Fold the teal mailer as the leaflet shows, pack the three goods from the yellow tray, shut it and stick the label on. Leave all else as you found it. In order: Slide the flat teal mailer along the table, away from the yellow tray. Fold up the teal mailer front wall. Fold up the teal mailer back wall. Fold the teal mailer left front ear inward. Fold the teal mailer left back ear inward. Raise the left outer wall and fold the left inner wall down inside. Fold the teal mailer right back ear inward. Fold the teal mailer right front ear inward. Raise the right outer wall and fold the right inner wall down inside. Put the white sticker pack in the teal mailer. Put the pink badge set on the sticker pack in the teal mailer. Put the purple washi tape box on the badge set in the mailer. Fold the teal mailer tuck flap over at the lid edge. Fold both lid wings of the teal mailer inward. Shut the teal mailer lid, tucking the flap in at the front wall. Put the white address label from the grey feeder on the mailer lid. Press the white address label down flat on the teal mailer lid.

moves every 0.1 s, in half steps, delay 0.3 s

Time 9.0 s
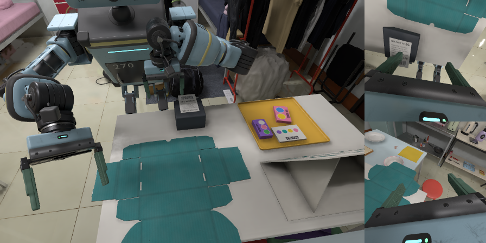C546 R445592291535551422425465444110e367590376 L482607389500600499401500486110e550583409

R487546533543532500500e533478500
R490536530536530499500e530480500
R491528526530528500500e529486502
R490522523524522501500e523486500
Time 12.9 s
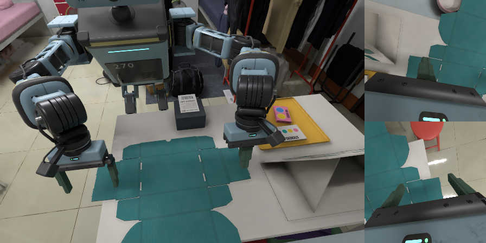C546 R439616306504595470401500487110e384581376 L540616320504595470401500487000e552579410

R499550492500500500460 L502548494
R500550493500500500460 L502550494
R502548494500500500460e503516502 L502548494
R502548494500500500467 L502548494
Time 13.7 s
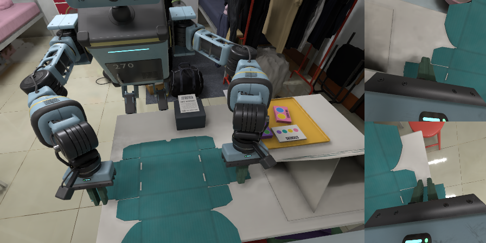C546 R440636303504596471401500487004e387589376 L541636317504595470401500487000e551587409

R500528500 L500528500
R500522500 L499524502
R500514500 L500512500
hold
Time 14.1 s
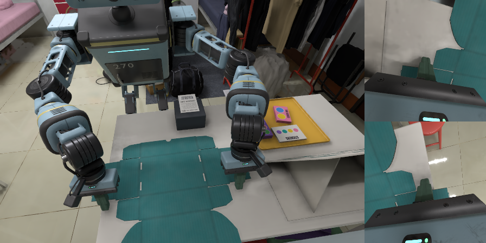C546 R440645303504596471401500487000e388594377 L542644316504595470401500487000e550591409

hold
L498510499
L498514499
L500516500
hold
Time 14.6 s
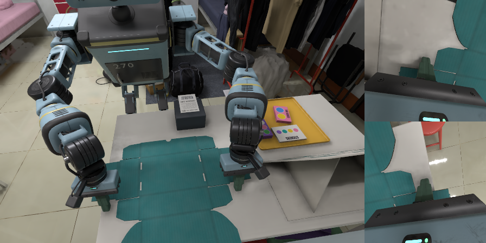C546 R440646302504596471401500487000e388595377 L541647317504595470401500487000e550593409

hold
R511512508 L488512506
R518510516 L475508513e510496507
R509510522 L458508516502500501500e506496505
R487510520 L449508514e498500499
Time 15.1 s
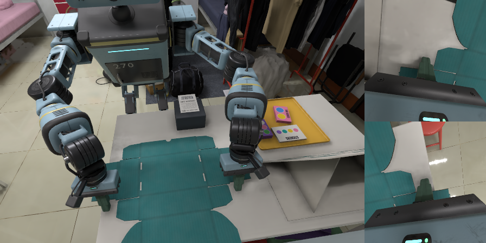C546 R440646302504595470401500487000e388595377 L541647317504595469401500487000e550593409

R462510517 L442508511
R443508512 L433506509
R430508507502500501500 L426508509
R425508506502500501500 L424508508
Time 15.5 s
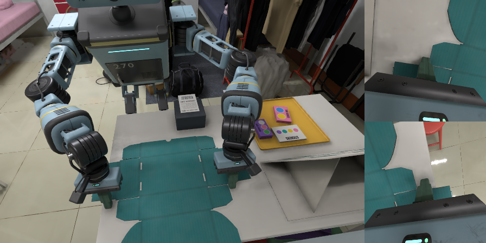C546 R441646305504595470401500487000e384595377 L536647319505595469401501486000e552592410

R427508507e432500504 L418508508
R431500508 L421508508
R432498506 L423506509e476500485
R435500506 L423506509e473498482
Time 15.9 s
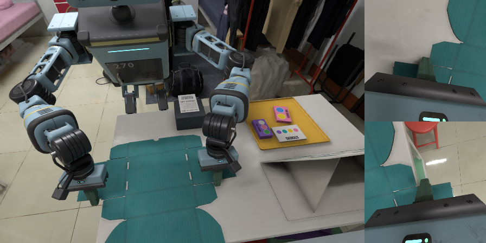C546 R428647307504596471401500487000e369598377 L523647321505595469401501486000e549593409

R441500505 L428506508e473500482
R448502506 L440506507
R459502504 L456506505
R469496501 L468504503
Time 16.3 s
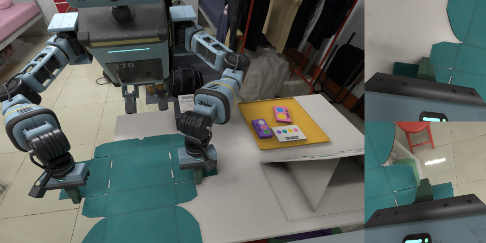C546 R413647309504596471401500487000e356597379 L508647322505595470401501486000e545592405

R480480497 L480486500
R487462498502496501500 L494466495502504501500
R499452527503480500500 L486458499508524499500
R507454563506464499518 L463468509515546496500
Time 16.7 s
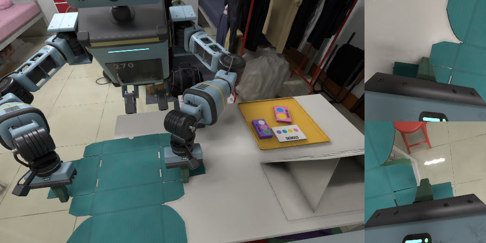C546 R404646310504596471401500486000e348598381 L499647324505595470401501486000e541592403

R510466580506456499500e450484520 L449478511515558496500
R511478581504452501528 L449488511515558496516
R513482582504452501500 L450494512515558496500e457486480
R515484586504448501516 L446492512514560498523
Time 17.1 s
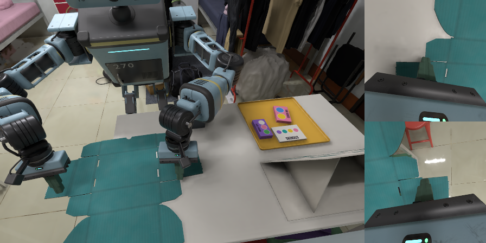C546 R403637316508596473404500472000e342594383 L494640324500597475400502505000e537589401

R519488600502434504500 L429494511510572497500
R529494610498422509511 L413502512506584499503
R531504591488428516500 L417508510502578501500
R532516564477440523508e510492493 L437512507500562503500
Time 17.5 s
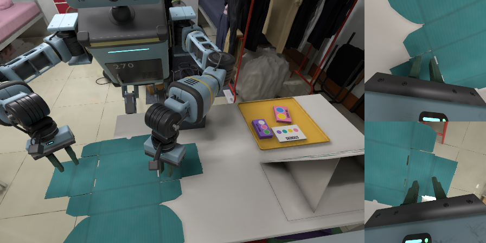C546 R405633334516597480420500440042e333592387 L482637327494599488412501548023e528587397

R532522550471444525500 L445514503498554503500
R535520547468444526509 L445514503498550503504
R535524544465444529500 L449518504498546503500
R535524539463448529500 L459524504498538503500
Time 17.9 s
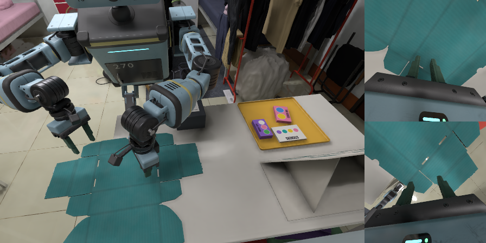C546 R411634354514597478461485409061e331592389 L465639329490599495451499587026e516589394

R523516525474468518500 L479530501499522502500e481506498
L493530500e490510500
R500500500500498500500 L498526499e497512500
L500524500
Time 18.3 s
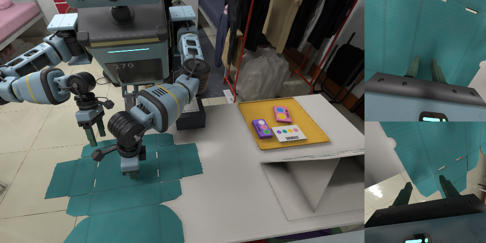C546 R419639363507590457506457410070e338593385 L455643330486599498483500599030e508591393

L500524500
L500526500
hold
hold
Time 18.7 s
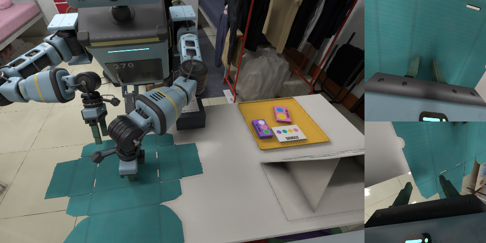C546 R420639365507588454512453413070e339593384 L454646329486599497487501599029e507592393

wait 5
R501504496
hold
R501502496
hold
hold
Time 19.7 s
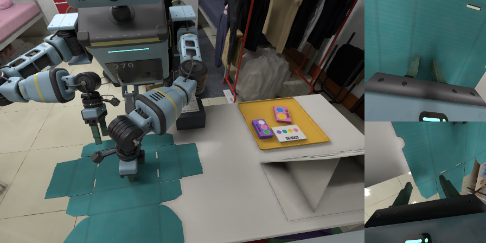C546 R420640364507588454512453412070e339593384 L454647329486599497487501599029e507592393

R503528490500498500500 L499528502
R506550482500496500500 L499530502
R507544470 L499532502
R506520462 L500534500
R503496472
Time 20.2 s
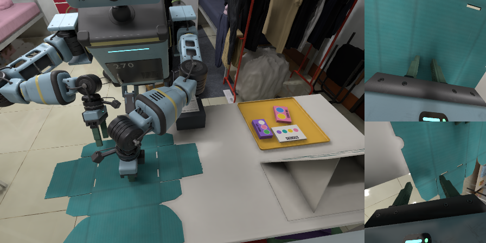C546 R420643363507588454513453413070e339594384 L454647329486599497487501599029e507592393

R502474484500500500494e502480497
R502460484e501468496
R505454481498500499487e504470495
R505456476502500501500
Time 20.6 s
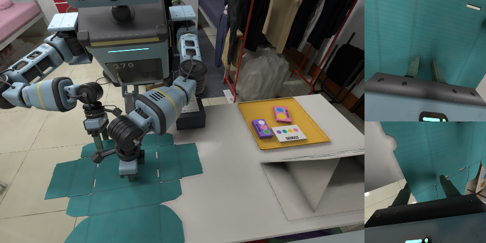C546 R421646359508589455514454412070e340597384 L454646329486599497486501599029e507592393

R507460468507502500483 L499534504
R508470463514502501500
R506478459520502503487
R505484456525500504500
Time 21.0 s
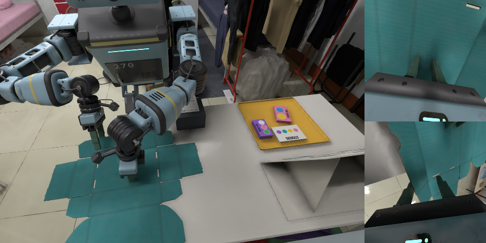C546 R422637356507590457515456411050e340591383 L454647329486599497486501599029e506592393

R508484450522500504500
R508490443512500501500
R510500440
R508514443
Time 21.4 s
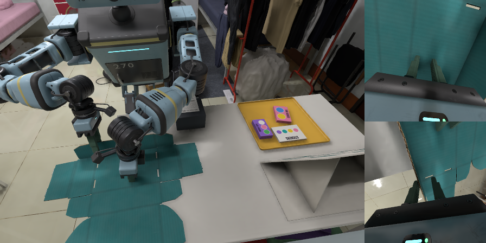C546 R423633348504596472516471405031e345588381 L454647329486599497486501599029e507592393

R507526448
R506532459
R503534470
R503540472
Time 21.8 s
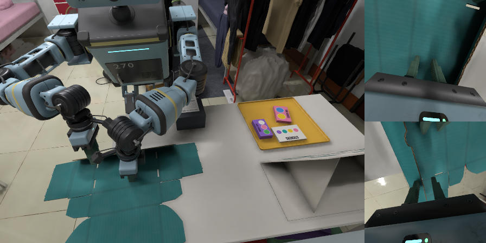C546 R425634337504597475516475405031e351588379 L454647329486599497486501599029e507592393

R502548474497502500500e508514499
R501550476
R501554478496502502507
R500552480
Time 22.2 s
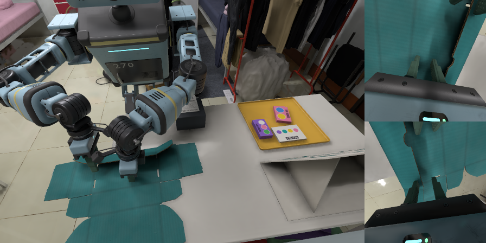C546 R426637334505597476516476404033e353590379 L454646329486599496486502599029e506592393

hold
hold
hold
hold
